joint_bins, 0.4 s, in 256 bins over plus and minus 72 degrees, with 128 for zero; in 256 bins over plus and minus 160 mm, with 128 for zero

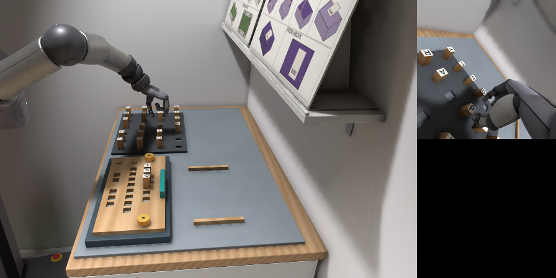R joints 125 23 53 105 -103 -59 93, 535 -14 91, 0 0 -100, 99 -13 0, 16, tips 12 19 104, 13 59 105, 5 37 62, -9 34 55. Torso joints 750. Base. Camera 389 -1061 552, 26 84 -47, 96 -28 3

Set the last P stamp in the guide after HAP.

121 126 125 128 119 131 135 53 128 128 128 128 128 128 128 128 128 128 128 128 128 128 128 128
